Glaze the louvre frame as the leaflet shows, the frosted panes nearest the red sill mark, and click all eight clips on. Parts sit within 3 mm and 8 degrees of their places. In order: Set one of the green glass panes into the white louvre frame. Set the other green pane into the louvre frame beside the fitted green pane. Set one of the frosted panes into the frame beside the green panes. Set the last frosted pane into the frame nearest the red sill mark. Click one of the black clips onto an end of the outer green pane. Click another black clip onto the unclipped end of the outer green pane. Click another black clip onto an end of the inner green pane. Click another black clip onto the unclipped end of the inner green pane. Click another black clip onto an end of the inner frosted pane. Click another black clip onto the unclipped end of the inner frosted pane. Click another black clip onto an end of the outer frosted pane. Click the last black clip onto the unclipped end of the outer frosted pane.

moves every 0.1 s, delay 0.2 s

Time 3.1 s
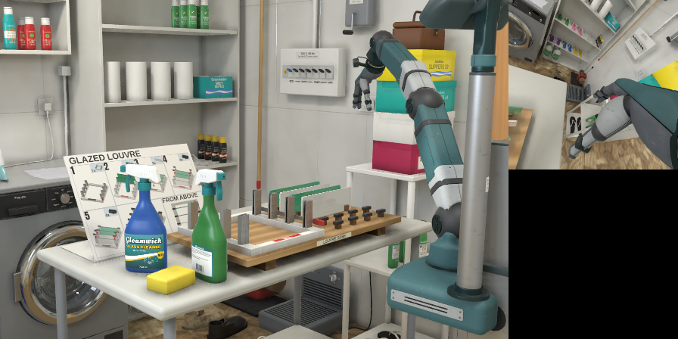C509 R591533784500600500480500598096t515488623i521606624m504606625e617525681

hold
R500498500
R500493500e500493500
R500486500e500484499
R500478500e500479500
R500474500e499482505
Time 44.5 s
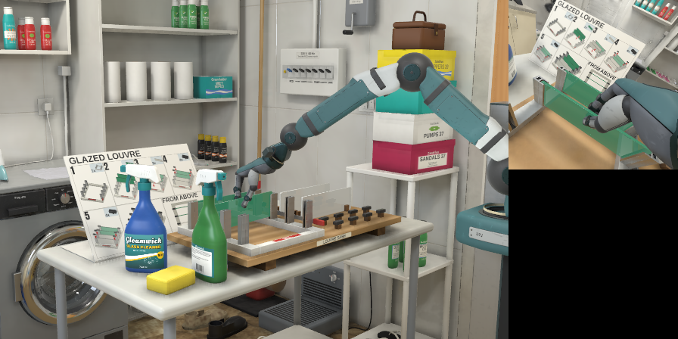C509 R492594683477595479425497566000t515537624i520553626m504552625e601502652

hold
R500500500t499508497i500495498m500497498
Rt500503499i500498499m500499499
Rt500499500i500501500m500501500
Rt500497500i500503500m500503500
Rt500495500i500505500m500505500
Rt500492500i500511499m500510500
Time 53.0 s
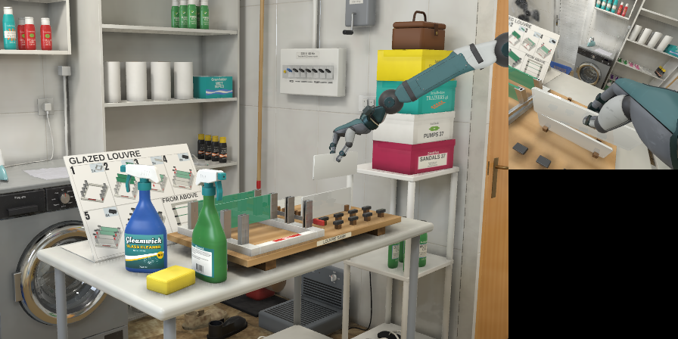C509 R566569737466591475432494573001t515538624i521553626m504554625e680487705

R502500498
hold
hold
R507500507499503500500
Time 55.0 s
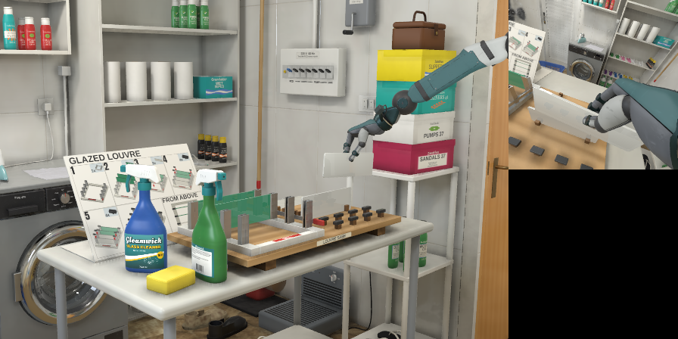C509 R576570742462589475439496579001t515538624i521553626m504554625e687483705

B519500500
B530500500
B540500500
B549500500
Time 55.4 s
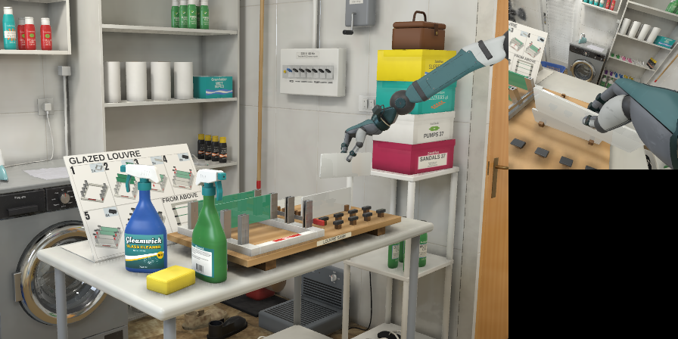C509 R572569738462589475439496579001t515538624i521553626m504554625e685483702

B556500500
B562500500
B566500500
R500499500 B569500500
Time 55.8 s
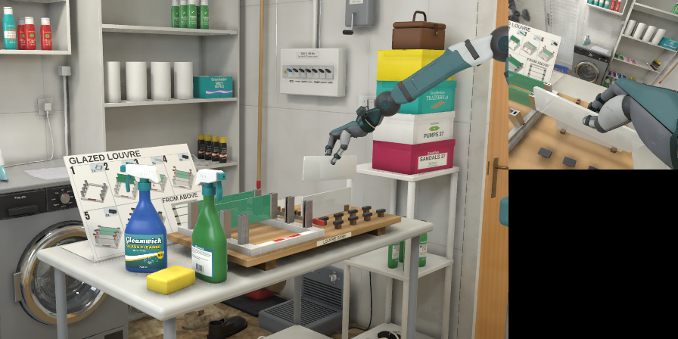C509 R557570723462589475439496579001t515538624i521553626m504554625e671483688

B571500500
B571500500
B569500500
B566500500
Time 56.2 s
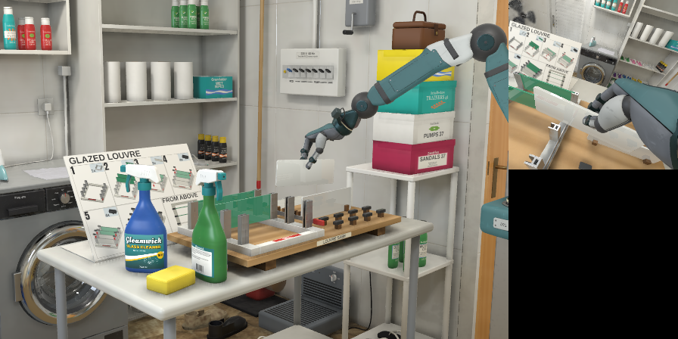C509 R536570703462589475439496579001t515538624i521553626m504554625e651483668

B561500500
B555500500
B547500500
B538500500
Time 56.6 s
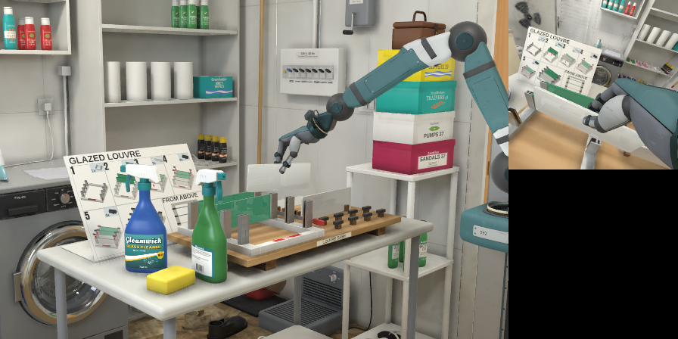C509 R517570684462589475439496579001t515537624i521553626m504554625e631483649

B528500500
B518500500
hold
hold
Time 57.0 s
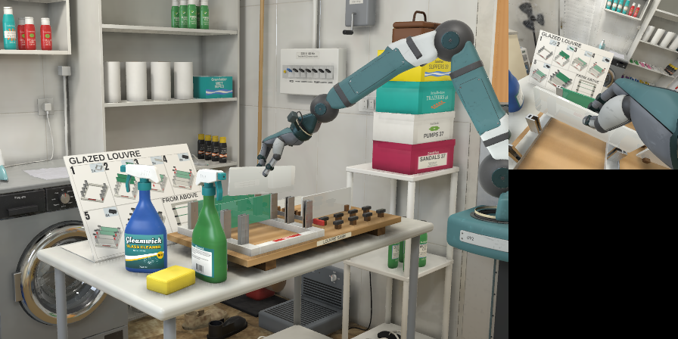C509 R507570673462589475439496579001t515537624i521553626m504554625e619483637

hold
hold
hold
R498502498501498500500
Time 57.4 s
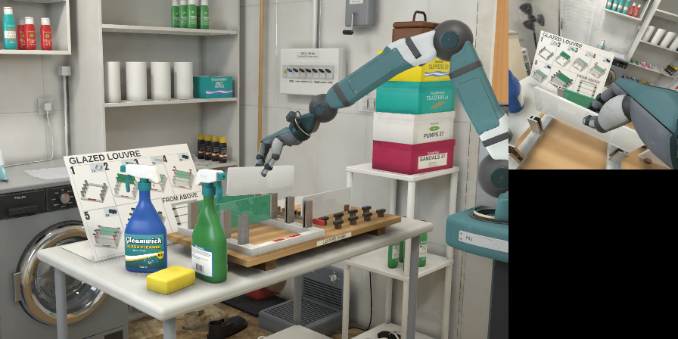C509 R506569673462589475439496579001t515537624i521553626m504554625e618483636

R497504496502497500500
R496506495502497499500
R497506496501498500500
R498503498501499500500
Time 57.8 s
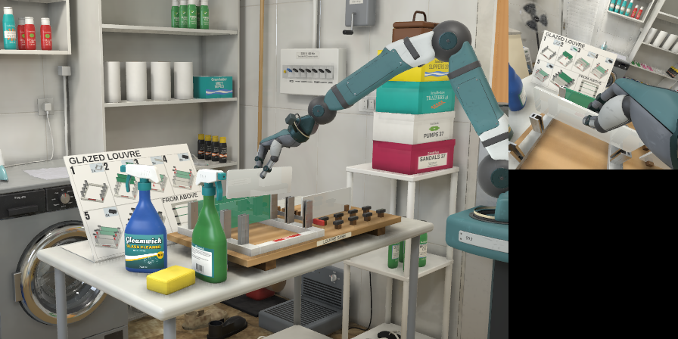C509 R505571672463590476437495577001t515537624i521553626m504554625e617484636

hold
Rt501511497m501497499
R501499500500500500500
hold
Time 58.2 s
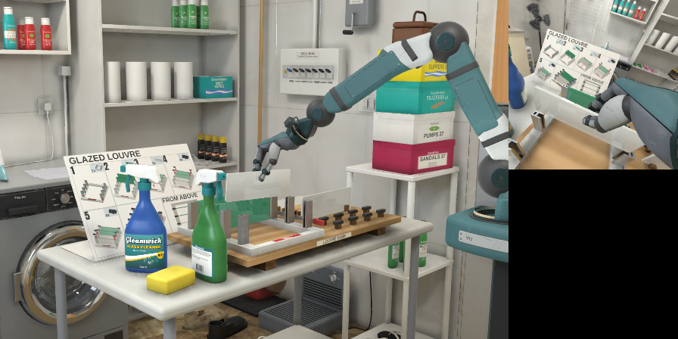C509 R505572671464590476435494576001t515537624i521553626m504554625e616484636

R500500500
R500501500
R500503500
R500504500
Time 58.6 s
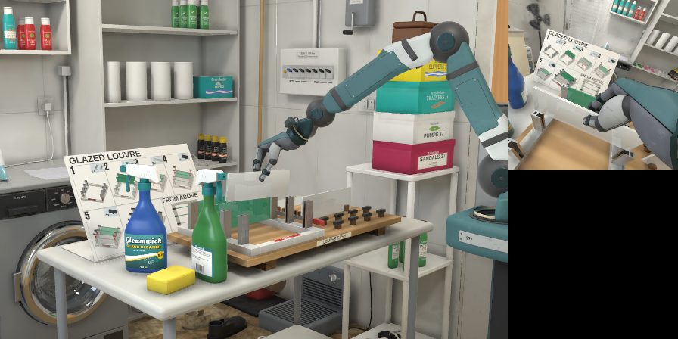C509 R505573671464590476435494576001t515538624i521553626m505554625e616484636

R500505500
R500505500
R500503500
R500501500
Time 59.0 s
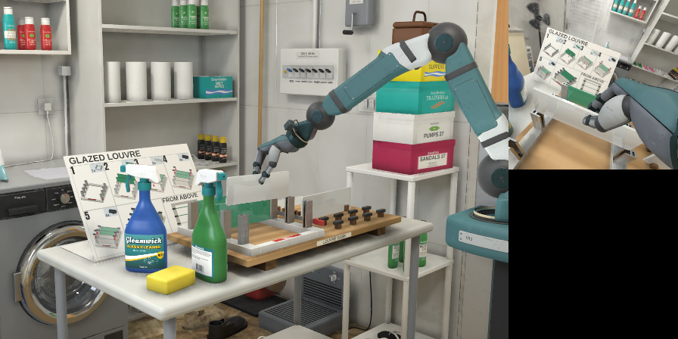C509 R505575671464590476435494576001t515538624i521553626m505554625e615485636

R501501500
hold
hold
hold
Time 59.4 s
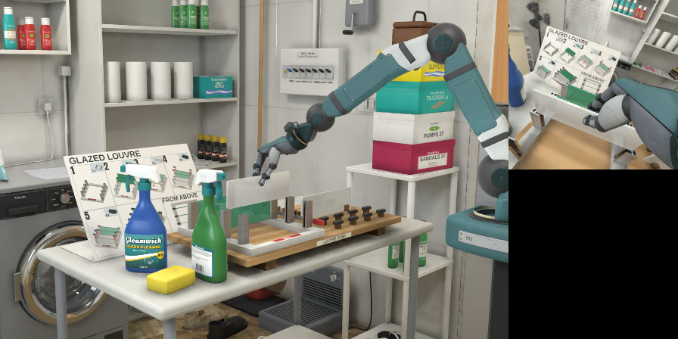C509 R505576672464590476435494576001t515538624i521553626m505554625e615485637

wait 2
R499499499
hold
Rt503511496
hold
